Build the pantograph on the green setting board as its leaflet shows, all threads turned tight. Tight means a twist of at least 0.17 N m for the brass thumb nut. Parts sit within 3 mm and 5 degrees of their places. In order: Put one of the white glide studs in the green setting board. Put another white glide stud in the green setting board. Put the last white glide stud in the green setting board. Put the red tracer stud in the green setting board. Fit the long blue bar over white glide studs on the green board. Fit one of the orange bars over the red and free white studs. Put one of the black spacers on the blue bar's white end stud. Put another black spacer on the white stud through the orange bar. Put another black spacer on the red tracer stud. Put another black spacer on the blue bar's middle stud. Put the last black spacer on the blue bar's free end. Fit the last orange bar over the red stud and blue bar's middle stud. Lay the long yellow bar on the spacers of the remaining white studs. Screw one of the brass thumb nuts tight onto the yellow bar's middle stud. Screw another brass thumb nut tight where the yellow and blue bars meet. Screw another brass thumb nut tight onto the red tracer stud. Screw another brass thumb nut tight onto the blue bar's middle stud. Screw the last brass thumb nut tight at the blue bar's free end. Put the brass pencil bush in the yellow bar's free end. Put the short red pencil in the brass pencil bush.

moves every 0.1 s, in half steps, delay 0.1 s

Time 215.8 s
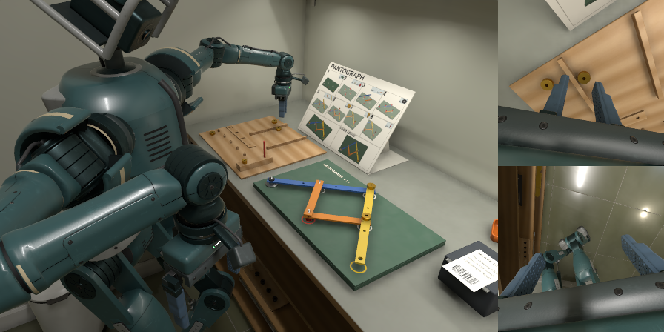C531 R483612344500600501443500418110e422566300 L530649601499600500478500403034e466575565

L469540572502466500500
L480536548502478500500
L492532527502488498500
L498518512
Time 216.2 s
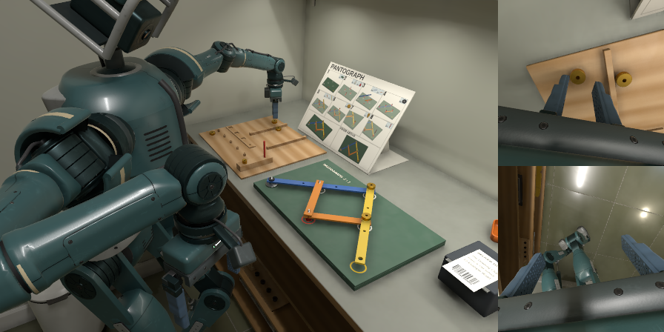C531 R483612344500600501443500418110e422566300 L523658614499600500500500400034e474578563

L499506504
hold
hold
hold
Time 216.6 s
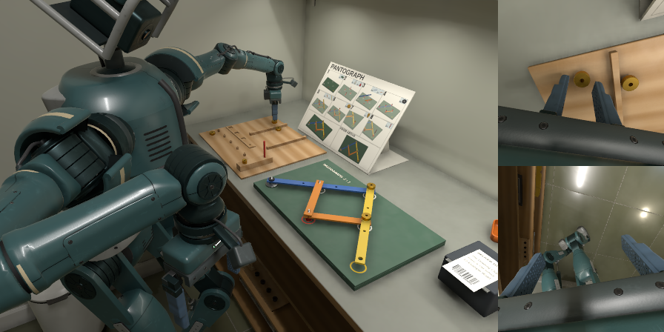C531 R483612344500600501443500418110e422566300 L523659615500600501501501400034e476580562

L500516498
L500530498
L500530500
L498520502
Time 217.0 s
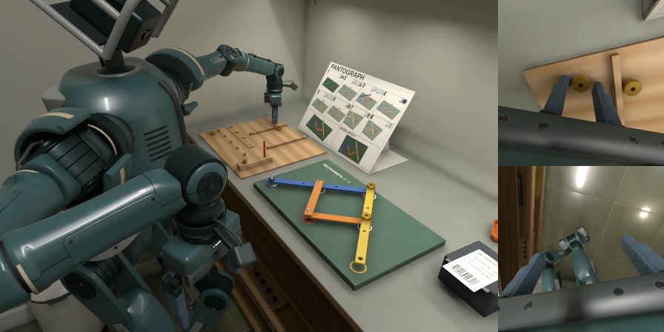C531 R483612344500600501443500418110e422566300 L523663615500600501501501400034e477581561

L500510500
hold
hold
hold
L500500500500500502465
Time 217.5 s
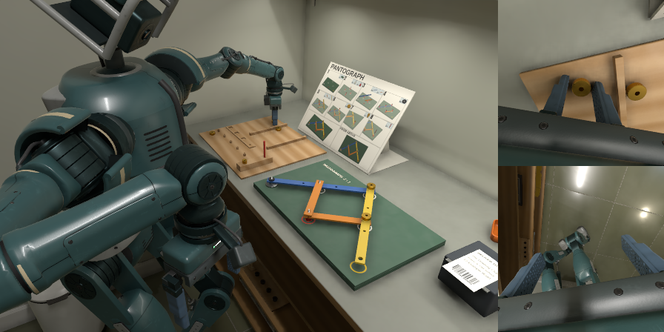C531 R483612344500600501443500418110e422566300 L523665615500600501501501400034e479583560

hold
L500500500500500500500
hold
hold
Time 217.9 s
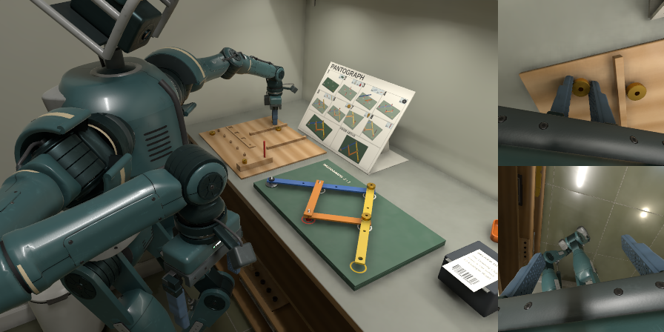C531 R483612344500600501443500418110e422566300 L523665615499600501501501400024e479583560

hold
L500486500
L500462498
L499448482500498500500
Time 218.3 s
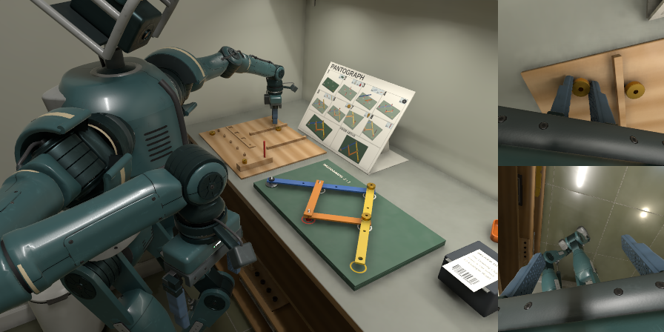C531 R483612344500600501443500418110e422566300 L523663615499600501501501400024e479582560

L501450454498494500500
L504454434498492500500
L506462410500488502500
L507472388500486502500
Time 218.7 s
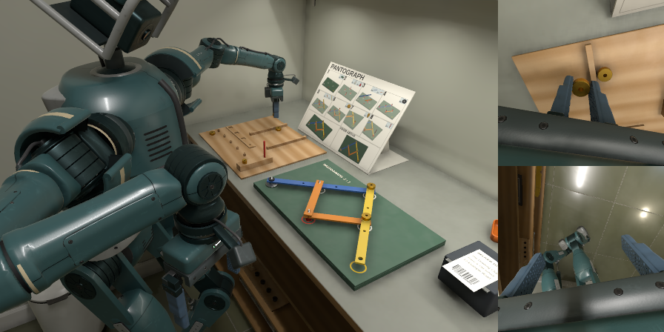C531 R483612344500600501443500418110e422566300 L524652604499600501506501400024e465576565

L509478376500484500500
L508482368498482500500
L509488366498482502500e485502504
L509492364498482502500
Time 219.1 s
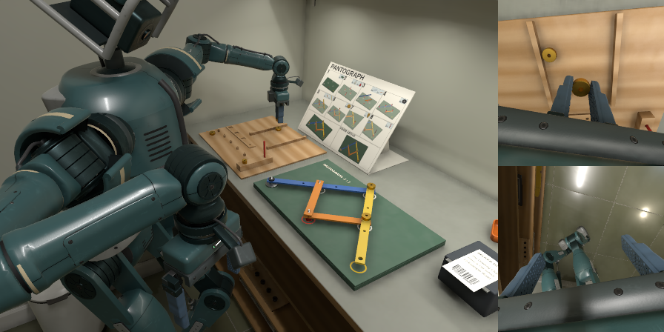C531 R483612344500600500443500418110e422566300 L526647577500600502519502402024e454573567

L511494364496482501500
L509496364498482502500
L509498366498482502500
L509498364498482502500
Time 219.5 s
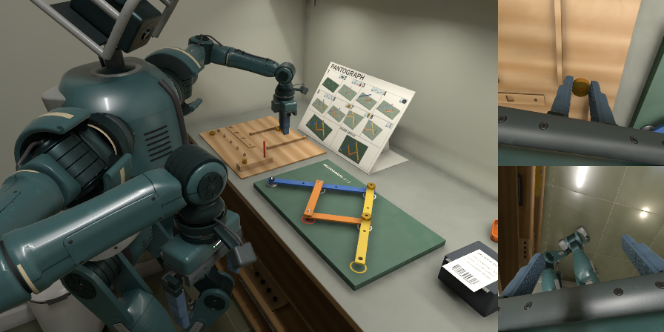C531 R483612344500600500443500418110e422566300 L529646548500600501532501405024e457573566

L511500366498482500500
L510502368498482500500
L510502370500482500500
L510500370500482500500
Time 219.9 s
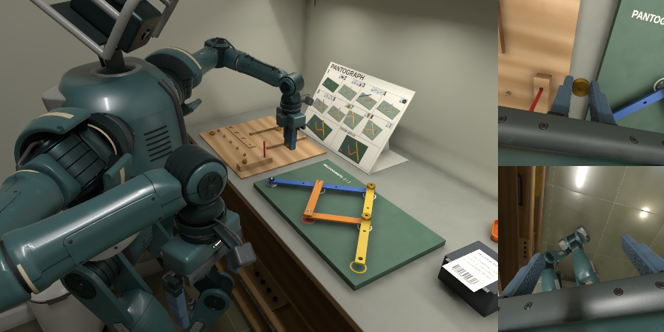C531 R483612344500600500443500418110e422566300 L532646515500600501546501411024e475577562

L510502368498482500500e596510456
L510502370498482500500
L512502370500482500500
L510506370500482500500
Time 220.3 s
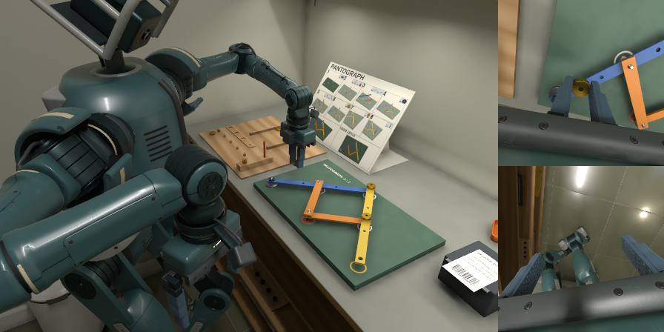C531 R483612344500600500443500418110e422566300 L534646489500600500556500417024e491578554

L510508368500482500500
L510508370498482500500e582510399
L510508384498484500500e565508405
L509510400498486498500
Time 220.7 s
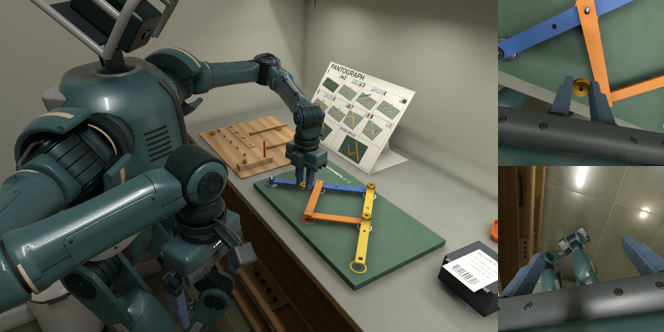C531 R483612344500600500443500418110e422566300 L536648461500600500567500426024e511582535

L507514428498490498500
L503516456500494500500
L501510478
L501504492
